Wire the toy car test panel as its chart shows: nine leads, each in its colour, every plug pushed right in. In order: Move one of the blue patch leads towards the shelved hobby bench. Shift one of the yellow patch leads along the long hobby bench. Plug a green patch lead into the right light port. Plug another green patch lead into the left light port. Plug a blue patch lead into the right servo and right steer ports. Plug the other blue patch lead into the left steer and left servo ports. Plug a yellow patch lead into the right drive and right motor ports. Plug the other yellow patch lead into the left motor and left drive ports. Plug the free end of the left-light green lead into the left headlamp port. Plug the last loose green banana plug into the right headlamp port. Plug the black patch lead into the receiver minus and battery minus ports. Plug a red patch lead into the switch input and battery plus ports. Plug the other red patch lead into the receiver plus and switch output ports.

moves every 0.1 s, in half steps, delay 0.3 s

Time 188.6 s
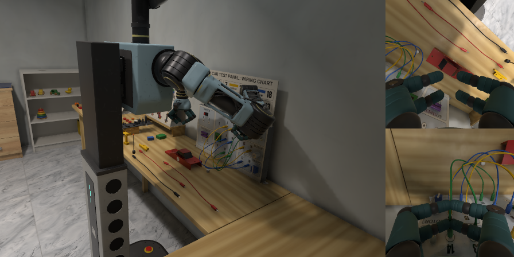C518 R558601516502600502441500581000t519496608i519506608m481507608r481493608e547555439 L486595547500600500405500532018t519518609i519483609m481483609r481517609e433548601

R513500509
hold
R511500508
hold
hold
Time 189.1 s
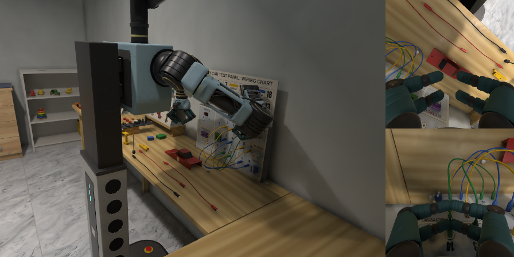C518 R559601517502600502441500581000t519496608i519506608m481507608r481493608e547554441 L485595546500600500405500532018t519518609i519483609m481483609r481517609e433548601

R508500506t500514486i500479477m500480478r500520478 L493512492500490500500
R505500504t500507492i500487486m500487487r500513487 L484524481500480500500
R502498501t500494499i500501497m500501497r500499497 L469542465500464500500
R498494499t500487501i500511501m500510501r500490501 L457554451500452500500
R495486496t500487502i500513502m500512502r500489502 L444566441499442502500
R490476493t500488502i500513502m500512503r500488503 L438570435500438500500
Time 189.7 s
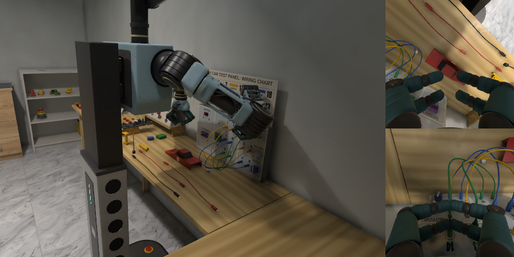C518 R559601517503600502441500581000t519496607i519506608m481507608r481493608e547554441 L484597545500600500403500526018t519518609i519483609m481483609r481517609e433549601

R475462479500504500500t500496501i500506501m500506501r500494501 L434572432500436503500
R459452465500508500500t500500501i500501500m500501500r500498500 L432572430500434503500
R440458443499520502500t500502500r500501500 L434572434500434500500
R424472424498532503500 L439568438500438497500
R415486410496540505500 L445560447500444497500e465540467
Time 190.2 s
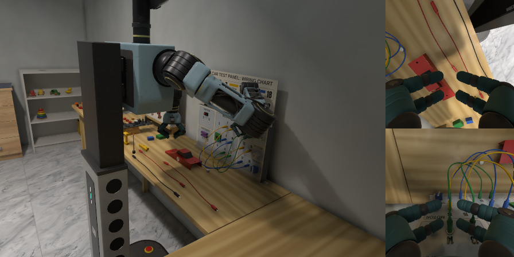C518 R556596515503600503442500582021t519481609i519519609m481518609r481482609e547553438 L472612532499600500402499481018t519518609i519483609m481483609r481517609e429562593

R411494405496546505500 L453550456500454497500
R412506403496554505500 L463538466498464499500
R415518406496562505500 L473528476498474499500
R425540413491574509500 L483516485
R435560420487586511500
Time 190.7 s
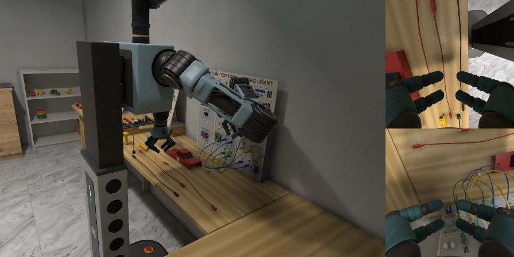C518 R542593500502600501462499593019t519483609i519518609m481518609r481483609e545553426 L462623522500600500414500448018t519518609i519483609m481483609r481517609e423570587

R451582432487596511500
R462594440491600506500
R473602446498600496500
R478600449503598490500
R483590453505588489500
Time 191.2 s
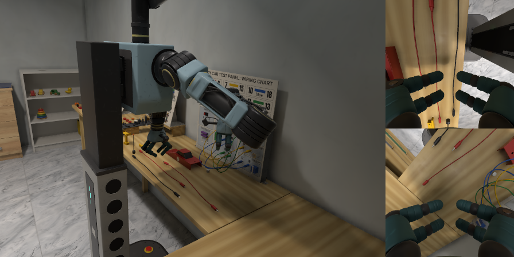C518 R529605482495600496524505597019t519483609i519518609m481517609r481483609e537551409 L460626519500600500419500441018t519518609i519483609m481483609r481517609e420572585

R485576459506574492500
R490558470504556495500
R491542479502540497500
R495524486501524498500
hold
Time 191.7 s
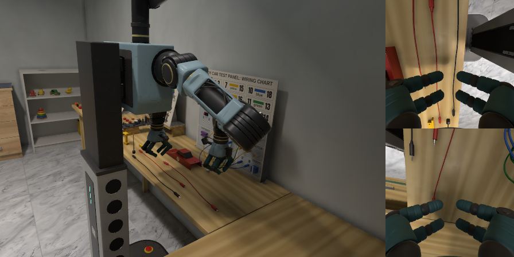C518 R526622474499600499571501570019t519483609i519518609m481517609r481483609e531549401 L460626519500600500419500441018t519518609i519483609m481483609r481517609e420572585

hold
hold
hold
B500504500
B501516500
B501532500
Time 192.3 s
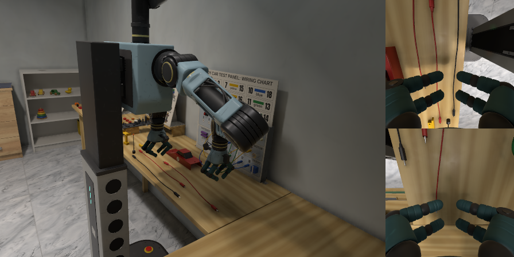C518 R525626472500600500581500559019t519483609i519518609m481517609r481483609e530549399 L460626519500600500419500441018t519518609i519483609m481483609r481517609e420572585

B502546501
B502555501
B503557501
B502552500
B502540500
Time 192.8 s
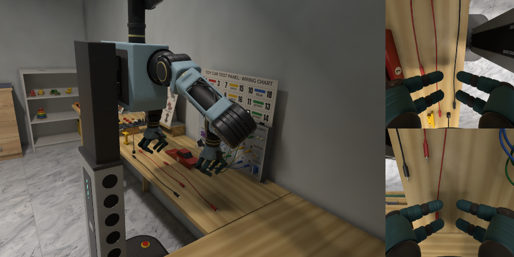C518 R517626483500600500580500559019t519483609i519518609m481517609r481483609e523549409 L452626531500600500419500441018t519518609i519483609m481483609r481517609e414572595

B501523500
hold
hold
hold
hold
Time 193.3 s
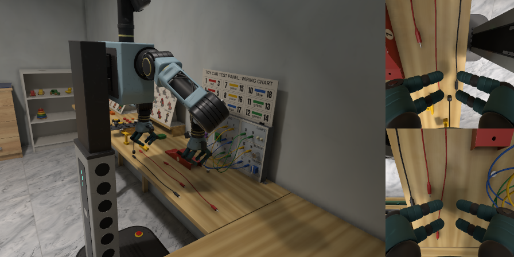C518 R505626502500600500580500560019t519483609i519518609m481517609r481483609e511548428 L440626549500600499419500441018t519518609i519483609m481483609r481517609e401572613

hold
hold
hold
hold
R481504486496500509500 L484508505
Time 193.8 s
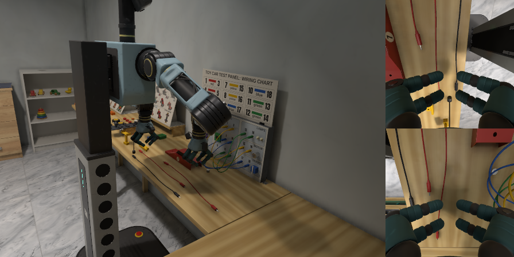C518 R506626501500600500580500560019t519483609i519518609m481517609r481483609e511549428 L441626548500600499419500441018t519518609i519483609m481483609r481517609e401572613

R460508473491500518500 L468516513498500499500
R430514453487500525500 L447532525497500498500
R409520438488502526500 L439544529495500496500
R396524429493502520500 L444556526
R396530426 L459560519
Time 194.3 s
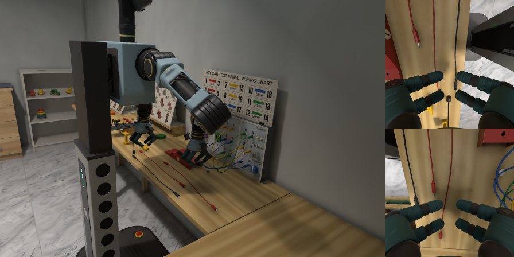C518 R503627498494600498580506560019t519483609i519518609m481517609r481483609e511548427 L438628549500600499419500441018t519518609i519483609m481483609r481517609e399571614

R413544439504502498500 L474556511
R436554455509502487500 L488544506
R462556474515500479500 L494526501
R479546487515500476500
R491530496511500481500 L499504502
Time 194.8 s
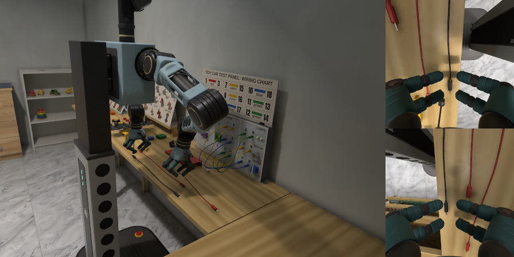C518 R484633485486599495580515558019t519483609i519518609m481517609r481483609e508543423 L429639553502600497419500441018t519518609i519483609m481483609r481517609e389567617

hold
hold
L500500500
hold
hold
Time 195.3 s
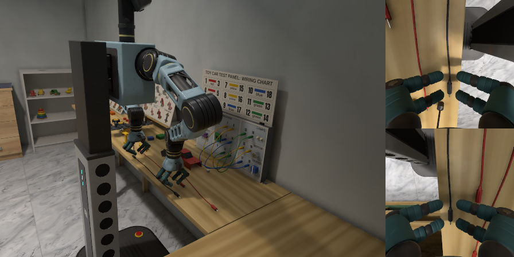C518 R481641483498600503581500559019t519483609i519518609m481517609r481483609e504545420 L429641553502600497419500441018t519518609i519483609m481483609r481517609e388568617

hold
R500516500500496500500 L498516499
R497532500500494500500 L498534499500498500500
R497544500 L498544499e506508495
R497542500 L499544502
R498538499500498500500 L499538502
R497532500 L499532502
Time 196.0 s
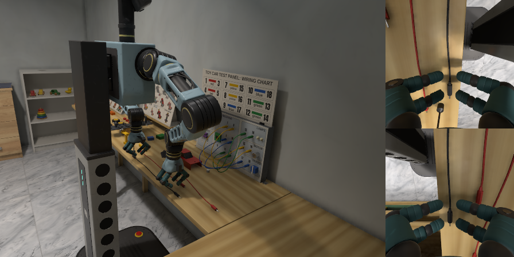C518 R481644483498600503580500560019t519483609i519518609m481517609r481483609e502548421 L429644553502600497419500441018t519518609i519483609m481483609r481517609e388569616

R497522500 L497522500
hold
R500504500
hold
hold
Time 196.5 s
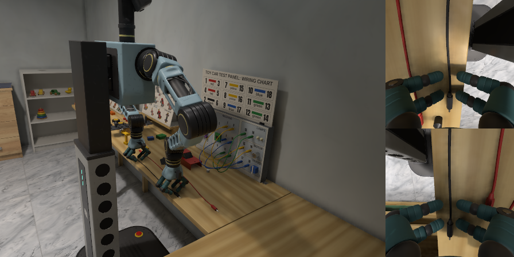C518 R480651483498600503579500561019t519483609i519518609m481517609r481483609e501552422 L429651553501600498420500440018t519518609i519483609m481483609r481517609e389570615

hold
Rm500500501 Lm500499501
hold
Lr500500501
Rr500499501 L500502500
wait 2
Rt500505500i500495500m500496501r500504501 L499502502t500495500i500505500m500504501r500495501
R500504500 L499504502r500495500
Rt500505500i500495500m500495500r500505500 Lt500495500i500505500m500505500
Rt500505500i500495500m500495500r500505500 Lt500495500i500505500m500505500r500495500
Rt500505500i500495500m500496501r500504501 Lt500495500i500505500m500504501r500496501
Rt500505500i500495500m500496501r500504501 Lt500495500i500505500m500504501r500496501
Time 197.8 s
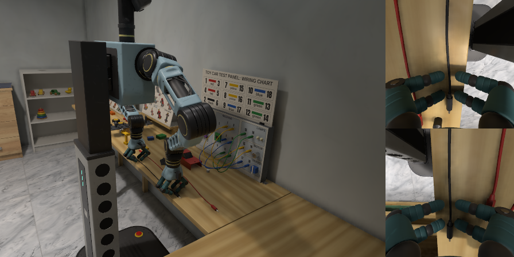C518 R480651483498600503579500561011t519487609i519514609m481514609r481486608e500552422 L429651553502600498420500440011t519514609i519486609m481486609r481513609e389570615

Rt500505500i500495500m500501501r500499501 Lt500495500i500505500m500499501r500501501
Rt500504500i500495500 Lt500497500i500503500m500500501r500500501
Rt500505500i500495500 Lt500498499i500503498m500503499r500497499
Rt500505500i500495500 Lt500498498i500504497m500505498r500495498
Rt500501499i500499499
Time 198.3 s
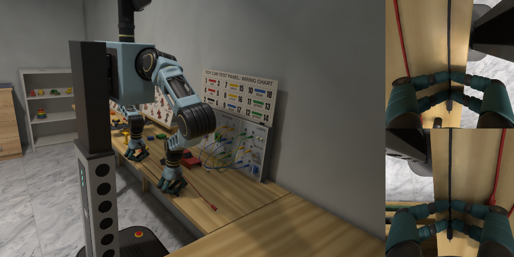C518 R480651483498600503579500561000t519493609i519508609m481510608r481490608e500552422 L429651553501600498420500440000t519507609i519492609m481490608r481510609e389570615

Rt500502498i500496497m500497499r500503499
Rt500503497i500495496m500495498r500505498
hold
hold
Ri500495497
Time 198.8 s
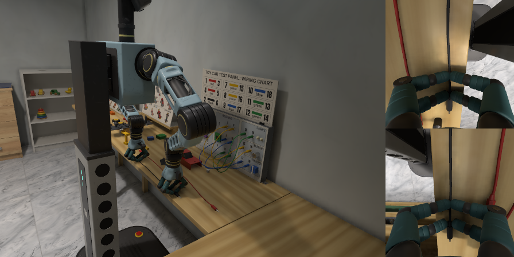C518 R480651483498600503579500561000t519494610i519508610m481510608r481489608e501552422 L429651553501600498420500440000t519507609i519493609m481491608r481509608e389570615

R500492500499500502500m500498499r500502499 L500492500i500503498m500503499
R500474500498500503500 L504474495r500497499
R508450496488500509500t500503498i500496498 L519450484
R521430488477500518500 L538430468
R526416492471494526500 L549414464502506507500e559518487
R522402504470484527500 L545404473504516515500e575514489
R504396528474470528500 L528398496506532522500
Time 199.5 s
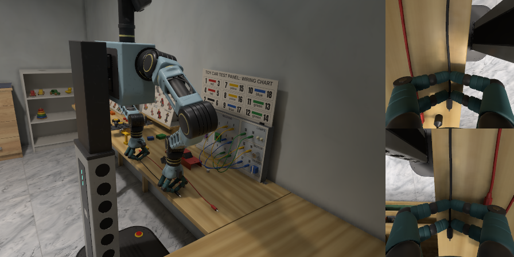C518 R481648483496600501579502561000t519494610i519507610m481509608r481490608e502550422 L430648553502600497420500440000t519507609i519493609m481491609r481509609e389570615

R482396554479458529500 L505400521504546525500
R472406579487446528500 L493406537503552527500
R473422594497438525500 L491414543503550527500
R486446604504432518500 L502424538502540524500e549470521
R503474607511430513500 L519436529501526516500e555466520
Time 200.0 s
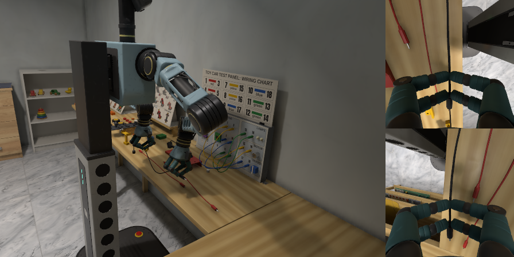C518 R483629485481596482569527568000t519494610i519508610m481509608r481490608e508549425 L437629549492600500413493451000t519507609i519493609m481491609r481509609e401571614

R519496609512430507500e519562616 L531448518500516507500e556462521
R528510610513430502500e535536618 L541456512497508500500e553458522
R534518609514430498500e539518618 L543458509496506495500e543460519
R535520608514428495500e544500619 L545460506496504489500e534466515
R538522607512428491500e536494616 L547460507497502488500e528468513
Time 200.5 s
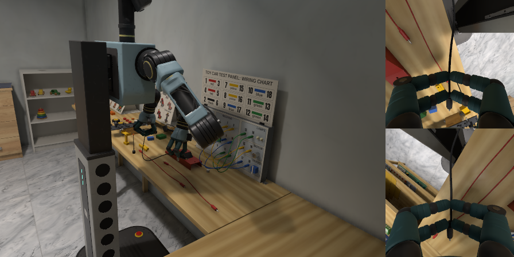C518 R482620507480594474524531592000t519494610i519507610m481509608r481490608e511568449 L439613556480598504405481476000t519507609i519493609m481491609r481509609e413563620

R541522607509428487500 L545460506497502488500e531462515
R542524605508430486500 L545462506497502488500e531460515
R543522604506432485500 L545462506497504488500
R542522595503440485500 L541466505498504489500
R541520582501450488500 L536472504498506489500
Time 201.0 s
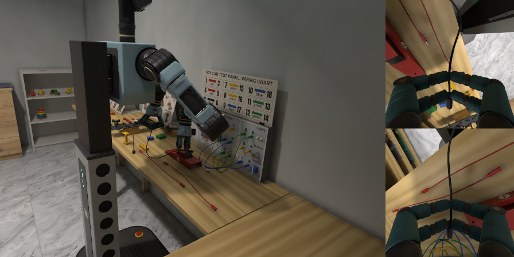C518 R490624529498597474477524594000t519494610i519507610m481509608r481490608e517568473 L449605558486599502403487479000t519507609i519493609m481491609r481509609e420556623

R543520566499464492500 L529482504498506489500
R545520550499476494500 L523490502497508488500
R549520538 L519496501498510489500
R552520531501494498500 L517500500498512489500
R553520529 L517504500499512492500
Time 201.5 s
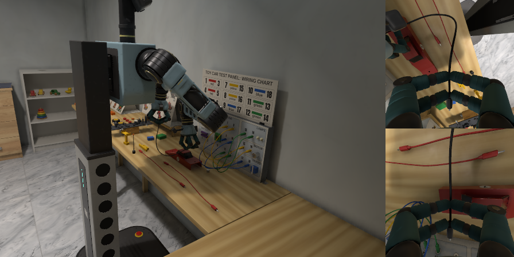C518 R500629547514596477446527580000t519494610i519507610m481509608r481490608e517566489 L457600559494600501402495482000t519507609i519493609m481491609r481509609e422552625

R553522526 L516506499499512494500
R553522526 L514506501500512497500
R554522525 L514506501500512500500
R551520522 L514506501500512500500
R543516519 L513504499500510500500
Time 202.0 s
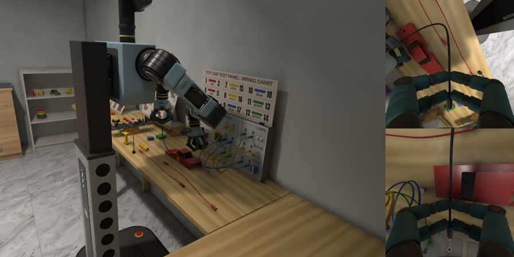C518 R509633553516596477443528577000t519494610i519507610m481509608r481490608e517565492 L461600560500600500401500489000t519507609i519493609m481491609r481509609e422551625

R531512515 L508504499500508500500
hold
hold
hold
hold
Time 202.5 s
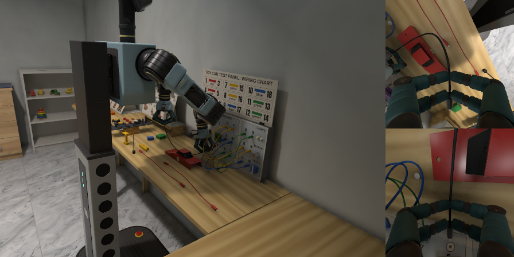C518 R519637558516596477443528578000t519494610i519507610m481509608r481490608e517564496 L464601560500600500400500497000t519507609i519493609m481491609r481509609e423551625

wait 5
R505498504
R511498508499498502500
R516498512
R516498512
R514500511
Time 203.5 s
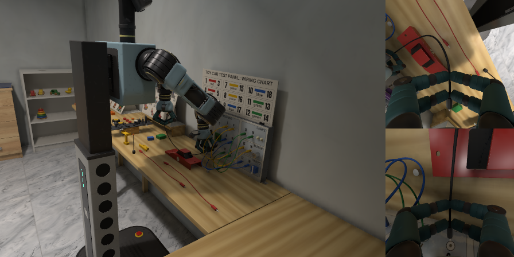C518 R520637559516596478443527577000t519494610i519507610m481509608r481490608e516563497 L464601560500600500400500498000t519507609i519493609m481491609r481509609e423551625

R511500508
hold
R504498501
hold
hold
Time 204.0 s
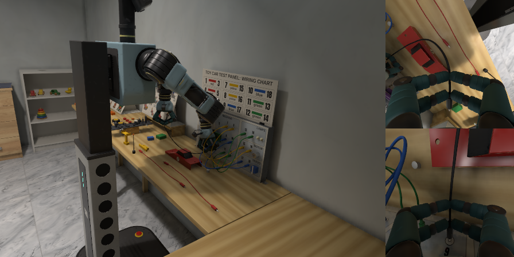C518 R523637561515596477442527577000t519494610i519507610m481509608r481490608e516563500 L464601560500600500400500498000t519507609i519493609m481491609r481509609e423551625

hold
R503498502
R506498505t500506495i500491493m500493495r500507495
R511498508t500511490i500483485m500486488r500514488
R517498510t500516484i500477475m500479479r500521479
R519500511t500516484i500477474m500479478r500521478
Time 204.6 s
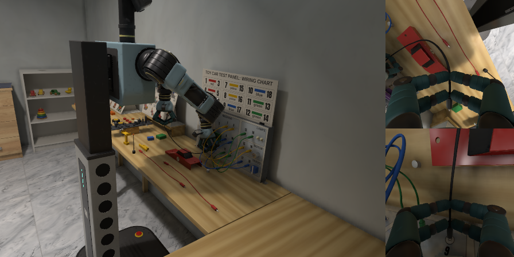C518 R523637561515596477442527577000t519494610i519507610m481509608r481491608e516562500 L464601560500600500400500498000t519507609i519493609m481491609r481509609e423551625

R521498513t500515486i500479477m500482481r500519481
Rm500482481
R516500509
R512500507t500515485i500478475m500481480r500519480
hold
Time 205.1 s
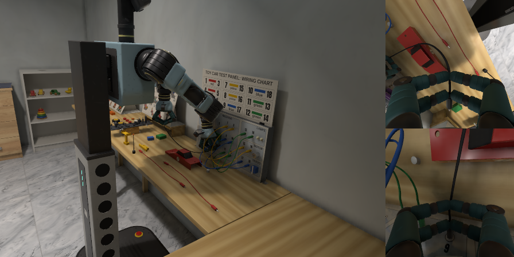C518 R525637562515596477442527577000t519495608i519506609m481507607r481493607e515562502 L463601560500600500400500498000t519507609i519493609m481491609r481509609e423551625

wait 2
R508500503t500513487i500480478m500483482r500517482
R504498501t500504494i500490489m500492492r500508492
R501496498t500492499i500505498m500505500r500495500
R498492499t500488501i500511500m500511502r500490502
R491480498t500487502i500513501m500512503r500489503
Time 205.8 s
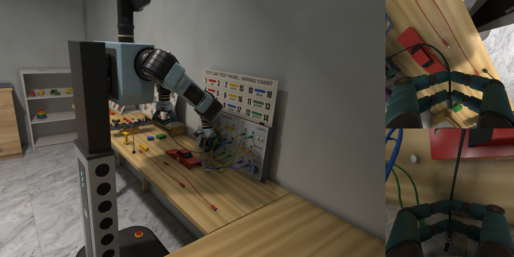C518 R525637563516596478442527577000t519495608i519506609m481507607r481493607e515562502 L463601560500600500400500498000t519507609i519493609m481491609r481509609e423551625

R479470495t500492502i500510502m500511503r500489503
R457460481t500497500i500504501m500504501r500496501e515494479
R434456464
R410464444t500501500m500499500r500501500
R393476426 L498500496500502500500
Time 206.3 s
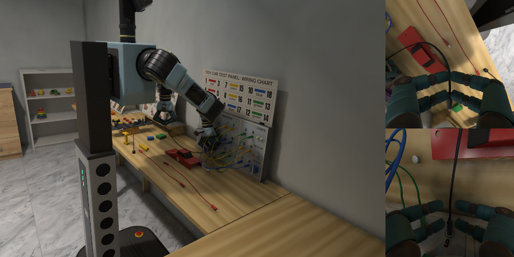C518 R524634563516596477442527577019t519482609i519517609m481518609r481482609e517562500 L464601560500600500400500498000t519507609i519493609m481491609r481509609e423551625

R383486416m500499500r500501500 L487510483500512500500
R385490410499502502500 L480524470500524500500
R407488400502514504500 L484552464501542498500
R439484388507526508500 L501574468500554500500
R488482385514542511500 L538584493500554500500
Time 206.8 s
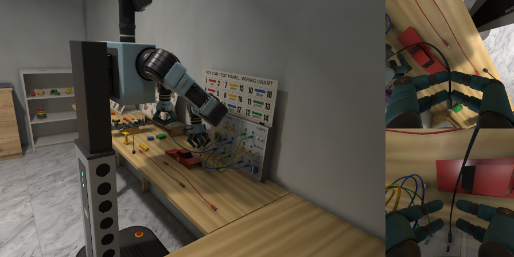C518 R505629551516596478442527577018t519483609i519517609m481518609r481482609e518565489 L463602559500600500400500501000t519507609i519493609m481491609r481509609e424552624

R530480385521552513500 L569584521500548500500
R558478391524560511500e521444337 L592580543500540500500
R567478395524560508500 L601576555501538498500
R563478407522556504500 L606568555500542497500
R555480419519548504500 L607560554500548497500e544490478
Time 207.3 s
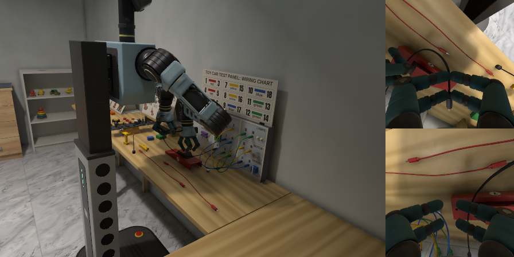C518 R499625529506599485460517590018t519483609i519517609m481517609r481483609e521563462 L468617557499600500406499533000t519507609i519493609m481491609r481509609e428554620

R542484439514536501500 L603546546500558497500
R529488457512526501500 L594534537500562497500
R518494476 L582524530500556497500
L570522529500546497500
R501498496 L561522532500530497500
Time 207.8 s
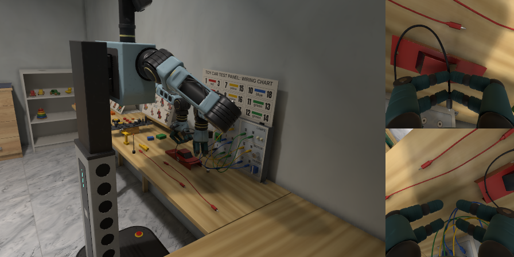C518 R511622513500600498493502600018t519483609i519517609m481517609r481483609e520549439 L489630567499600500422499562000t519507609i519493609m481491609r481509609e436553616

L553524532
R497498500 L543524529501508498500
L534520525
L520512517
hold
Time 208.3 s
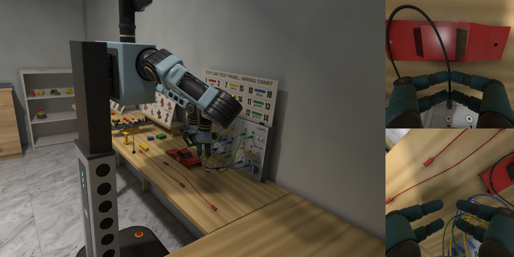C518 R512621510500600500498500600018t519483609i519517609m481517609r481483609e520547437 L502635573499600500440500580000t519507609i519493609m481491609r481509609e441553611

hold
L499500502
hold
hold
hold
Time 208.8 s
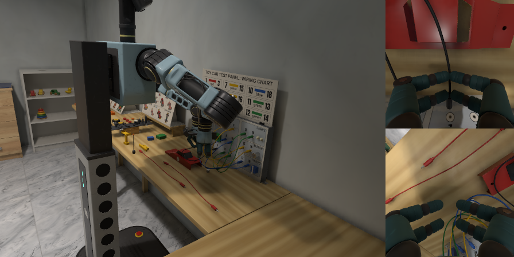C518 R512621510500600500498500600018t519483609i519517609m481517609r481483609e520547437 L506637576500600500441500581000t519507609i519493609m481491609r481509609e443553608

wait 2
L504500505502500494500
L510500510504500491500
L513500512
L513500512505500494500
L513500512
L512500511
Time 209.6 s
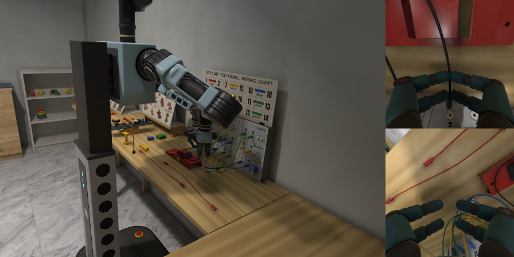C518 R512621511500600500498500600018t519483609i519517609m481517609r481483609e520547437 L508638577503600502441500581000t519507609i519493609m481491609r481509609e443553608

L507498508
hold
hold
hold
hold
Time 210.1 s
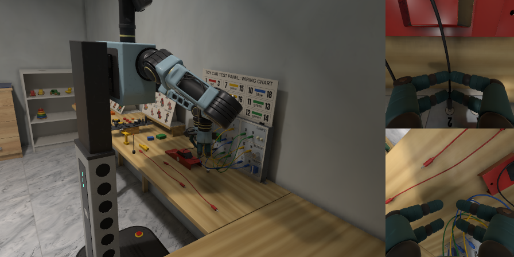C518 R512621510500600500498500600018t519483609i519517609m481517609r481483609e520547437 L510638579505600503441500581000t519507609i519493609m481491609r481509609e444553608

L502498504t500495496i500508494m500509494r500491494
L505498506t500490491i500516486m500517486r500483486
L510496510t500485485i500522476m500522476r500478476
L516498512i500521477m500521477r500479477
L518498513
L518498516m500521477r500479477
